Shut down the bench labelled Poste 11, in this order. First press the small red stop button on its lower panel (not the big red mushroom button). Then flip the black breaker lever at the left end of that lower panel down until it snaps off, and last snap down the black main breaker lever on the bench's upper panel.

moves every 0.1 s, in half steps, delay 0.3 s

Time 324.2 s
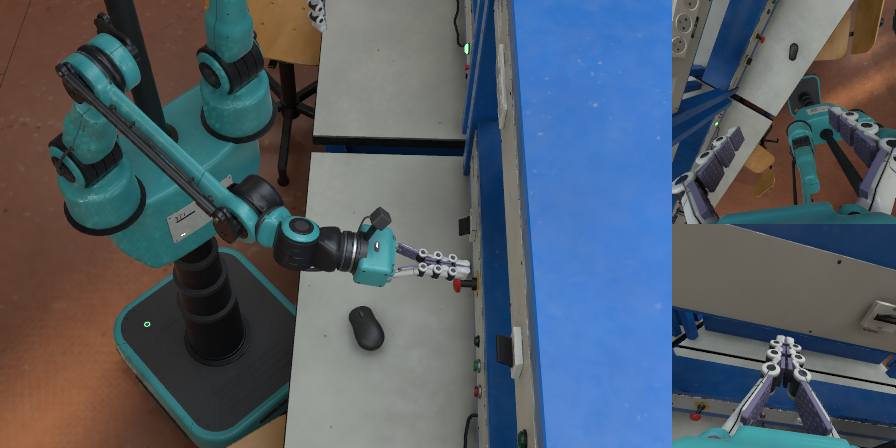C556 R534809441598521494493500400000e394772514 L495763539500600500425500434116e440763591

R512420391
R520440392499500492500
R528470394
R534500408
R526526433
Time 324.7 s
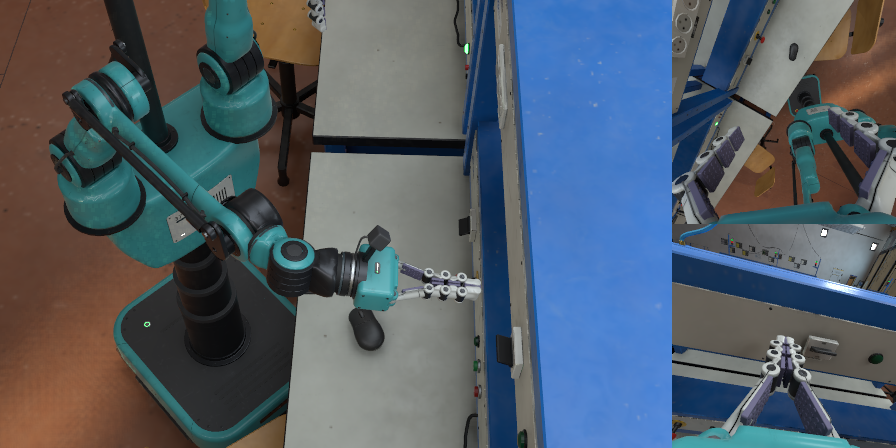C556 R535791421598516493493500400000e399778504 L495763539500600500425500434116e440763591

R516542461
R506544485
R502538498
R498532502
R500528502
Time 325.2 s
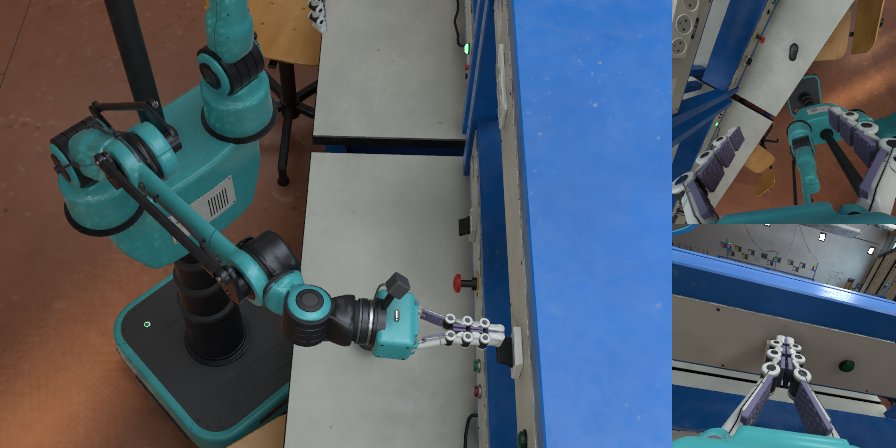C556 R541792403599514493493500400000e409795489 L495763538500600500425500434116e440763592

R500520500
hold
hold
hold
hold
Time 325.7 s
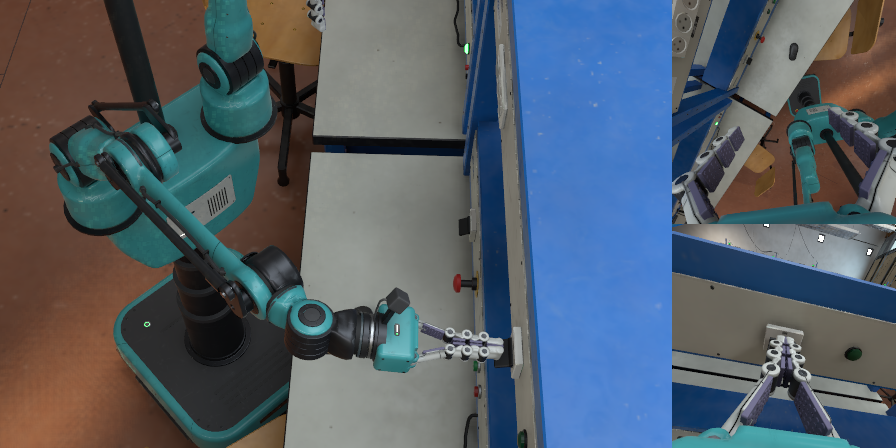C556 R541798403599513493493500400000e409794489 L495763539500600500425500434116e440763591

R498496502
R492494503
R482490503
R460484504500500500540
R434478506500500500540
